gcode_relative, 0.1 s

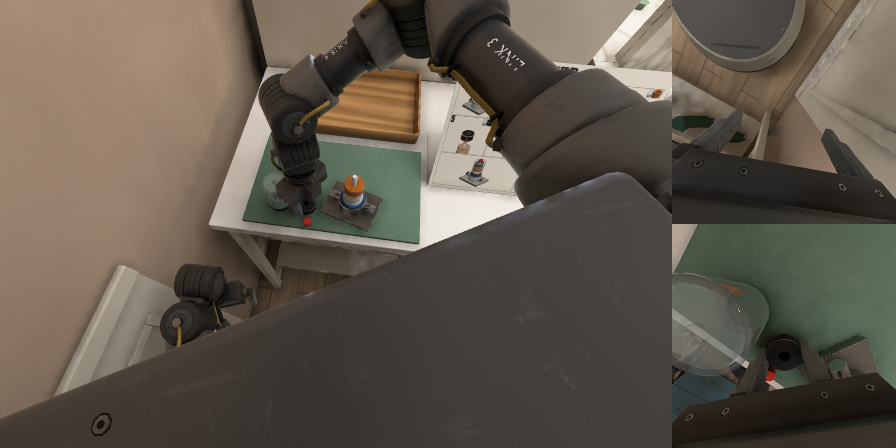R 459 -87 831, 0 0 -100, 44 -90 0, 42. L 335 186 665, -4 5 -100, 16 99 4, 110. Camera 107 -23 1439, 40 -16 -90, -38 -93 0

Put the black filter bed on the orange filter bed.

T1 G91 G1 X-0.1 Y-0.4 Z6.9 A0.0 B0.0 C0.0 S33.1
